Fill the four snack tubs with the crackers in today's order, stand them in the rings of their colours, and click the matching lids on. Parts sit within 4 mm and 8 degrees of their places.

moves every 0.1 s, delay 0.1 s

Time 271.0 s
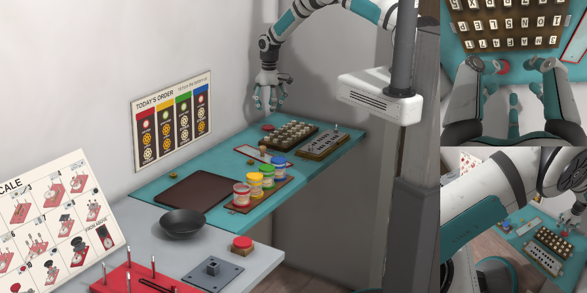C524 R550716842500600499400500502065t500459646i539487647m524532647r476532647l462488646e599591775

R505509524
R503508511
R502504503
R501500500
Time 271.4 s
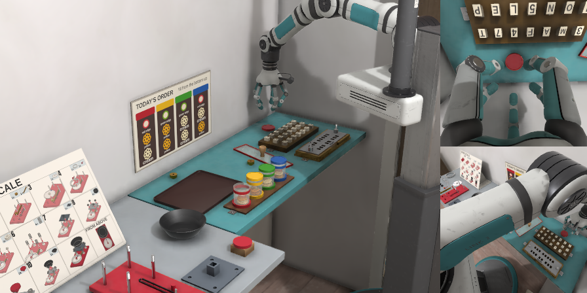C524 R552719852500600500400500501065t500459646i539487647m524532647r476532647l462488646e601603779

hold
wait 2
R501509499
R501520498
R501532498
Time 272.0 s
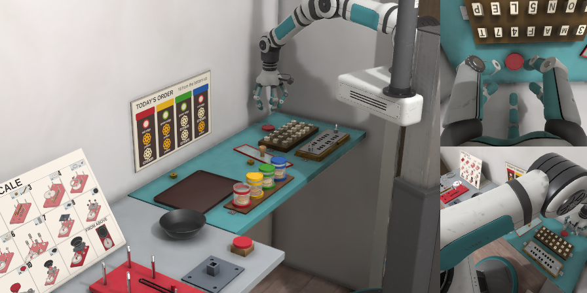C524 R552721852500600500400500501065t500459646i539487647m524532647r476532647l462488646e600605779

R501538499
R501536499
R501527499
R501518499
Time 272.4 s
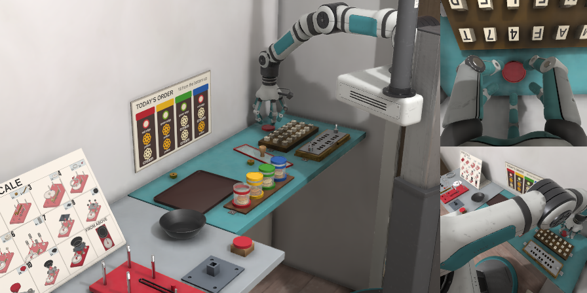C524 R551736851500600500400500501065t500459646i539487647m524532647r476532647l462488646e600619780

R502512499
R502506499
hold
hold
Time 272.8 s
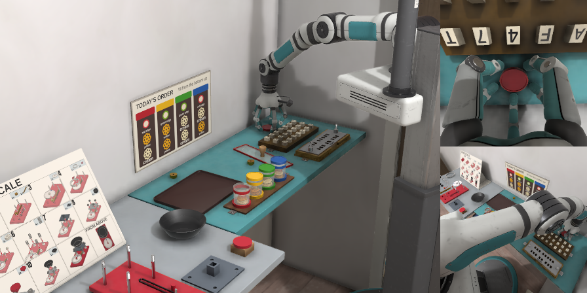C524 R552743851500600500400500501065t500459646i539487647m524532647r476532647l462488646e600625780

hold
Rt500503500i496501500m497497500r502497500l503501500
Rt500507500i493502500m497496500r504495500l506502500
Rt500510500i494502500m497496500r504495500l509503500
Rt500505500i494502500m497496500r503496500l504501500
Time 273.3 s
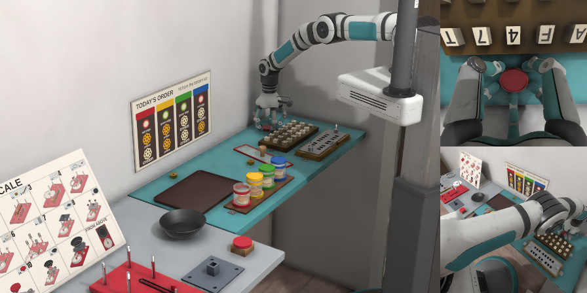C524 R552743851500600500400500501055t500465646i534489647m521529647r479529647l466489646e600625780

Rt500505500i495502500m497496500r503496500l504501500
Rt500501499i498501499m499498499r501499499l501500499
Rt500505499i494502498m496495498r504495498l506502498
Rt500505498i494502497m496495497
Rr504495498l506502498
hold
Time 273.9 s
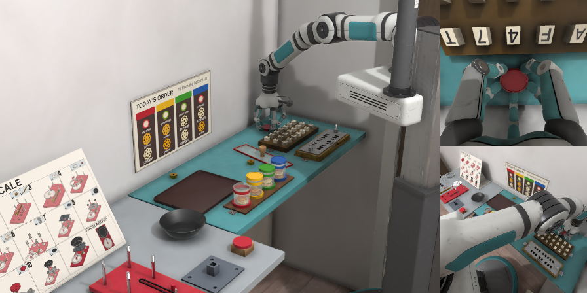C524 R552743851500600500400500501051t500468647i532490647m520528647r480527647l469490646e600625780

Rm497495498
hold
hold
R501489500
R501477499
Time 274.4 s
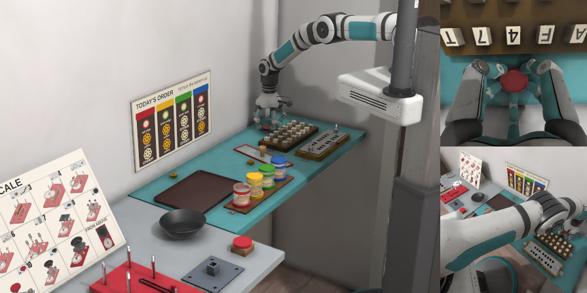C524 R552743851500600500400500501051t500468646i531490646m520528646r480527646l469490646e600625780

R500463496500499500500
R500456491500498500500
R497457479500498500500
R495465465499498500500
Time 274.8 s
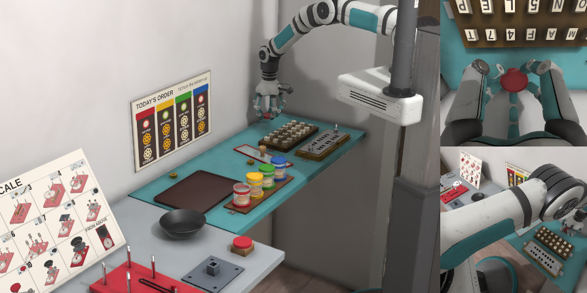C524 R551727848500600501400500499051t500468646i531490646m520528646r480527646l469490646e599609779

R492478455499497500500
R491489450500497500500
R490496448500497500500
R491498448
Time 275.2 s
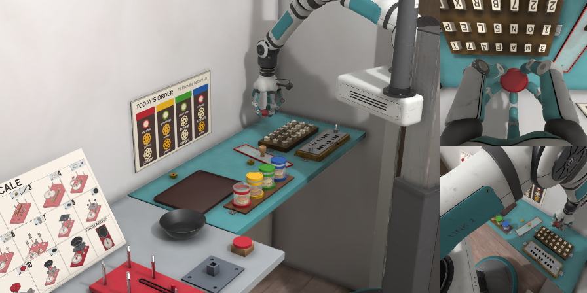C524 R546718825500600501400500494051t500468646i531490646m520528646r480527646l469490646e595585769

R491500447499498500500
R491499447499497500500
R491499448499497500500
R491499448500497500500
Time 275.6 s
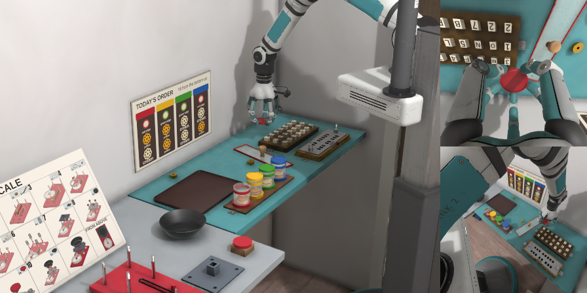C524 R542719805500600500400500491051t500468646i531490646m520528646r480527646l469490646e592578762

R491499447
R491499447499498500500
R491499448499497500500
R491499448500497500500
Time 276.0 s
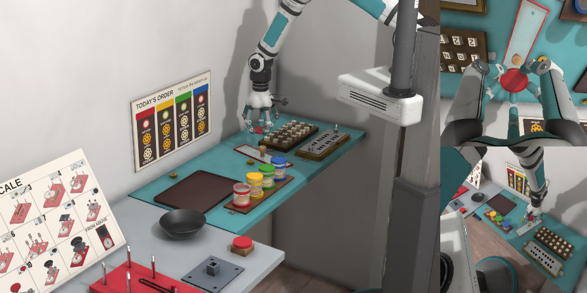C524 R538719782500600500401500487051t500468646i531490646m520528646r480527646l469490646e587572751

R491499448500497500500
R491499448499497501500
R491499448499498501500
R491499447499498500500
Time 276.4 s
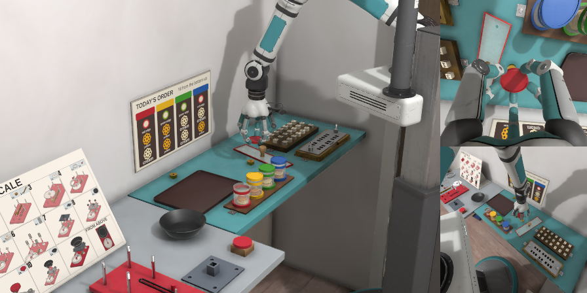C524 R533719756500600500401500483051t500468646i531490646m520528646r480527646l469490646e581568736

R491499447499497500500
R491499448500497500500
R491498448500498500500
R491498448499498500500
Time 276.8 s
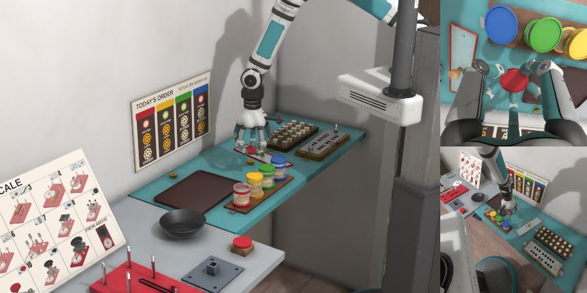C524 R528719733500600501402500479051t500468646i531490646m520528646r480527646l469490646e577567722

R491499448499497500500i495500498r503494497l505502498
R491500448499497501500
R491499447500497501500
R491498448500498500500
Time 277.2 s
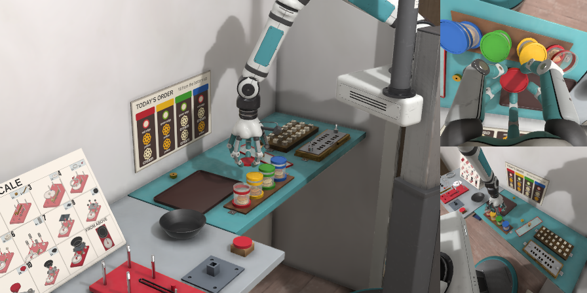C524 R524719713500600500403500476050t500468646i532489646m520527646r480527646l469490646e576567712

R491499450499498500500
R493501454499498500500
R495503466
R497505478
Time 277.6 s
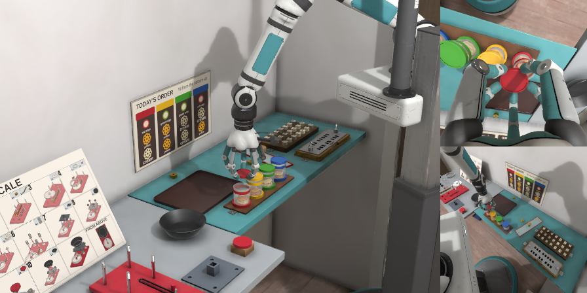C524 R521719691500600500404500473050t500468646i532489646m520527646r480527646l469490646e575569699

R499503490
hold
hold
hold
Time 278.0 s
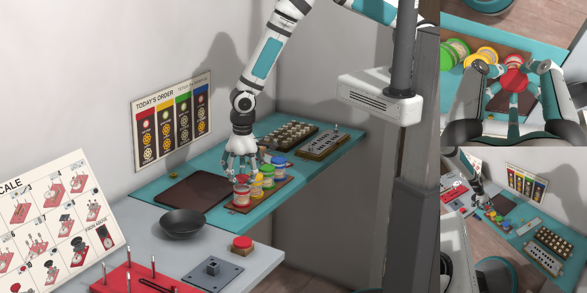C524 R520721688500600500404500473050t500468646i532489646m520527646r480527646l469490646e574571696

hold
Rt500508497i491503497m494492497r505492497l509503497
Rt500511496i486505495m491489495r508488495l514505495
R501499500m491488495
Rr509488495
Ri486504495
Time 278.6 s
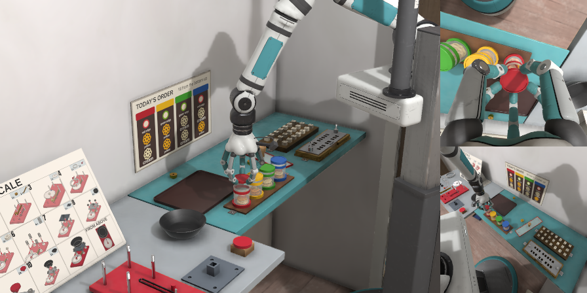C524 R520721688500600500404500473049t500469646i531490646m520527646r480527646l470490646e574571696

Rt500511495l514504494
hold
hold
R501504500
R501508500
